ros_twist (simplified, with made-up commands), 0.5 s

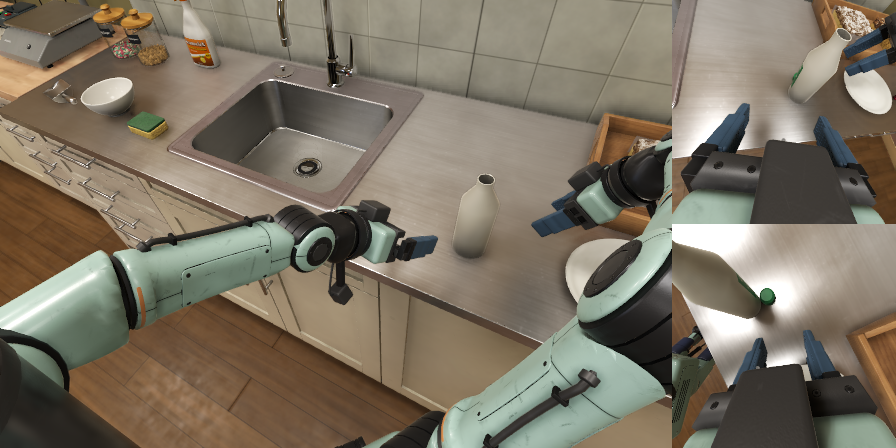R 169 -547 99, 45 17 -87, 33 -94 -1, 54. L 240 -300 123, 22 -76 -61, -92 -37 13, 94. Camera -108 -89 621, 63 -18 -76, -38 -92 -10

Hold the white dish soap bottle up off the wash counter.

right_twist: {linear: {x: -0.002, y: -0.012, z: -0.012}, angular: {x: 0.01, y: -0.02, z: 0.02}}
right_gripper: {position: 0.054}
left_twist: {linear: {x: -0.027, y: -0.109, z: -0.053}, angular: {x: -0.24, y: -0.28, z: -0.40}}
left_gripper: {position: 0.094}
